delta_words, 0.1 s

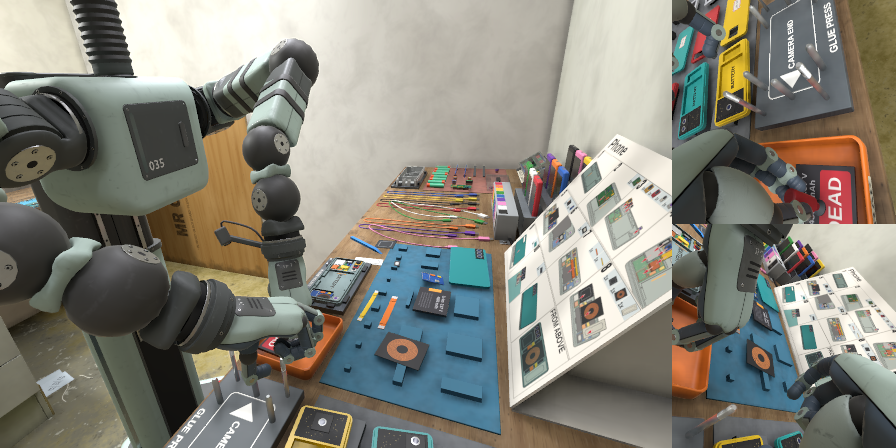R -70 289 296, 18 98 9, 86 -21 46, 29, tips 13 11 91, 13 67 91, 6 37 62, -8 34 55. L -102 341 424, -13 95 28, -30 -31 90, 5, tips 11 -29 105, 19 -46 105, 6 -47 105, -9 -36 47. Base. Camera 381, -2 38 93, 100 6 0

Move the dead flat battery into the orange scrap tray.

R right 0 open 1t500499500i500500500m500500500r500500500 L left 1 up 5 away 3 tipnear 2 tipright 1 close 5t502487496i499505498m500505498r500500500 B500500500
